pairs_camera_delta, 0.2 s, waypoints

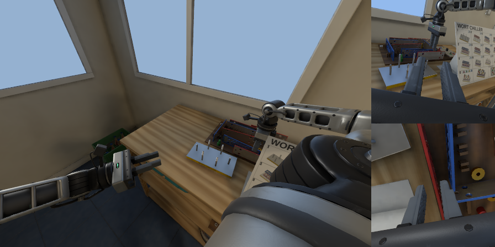R 337 114 595, 0 81 58, 57 -48 67, 23. L -96 115 401, 92 -23 32, 39 55 -74, 25. Base. Camera 1328, 0 -81 -59

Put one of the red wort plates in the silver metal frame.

R: position x=+7 y=+26 z=+13 rotation rx=+0.1 ry=+0.0 rz=+0.0 grip=+1 | L: position x=+0 y=+0 z=+0 | base forward=+0 left=+0 turn_left=+0.0
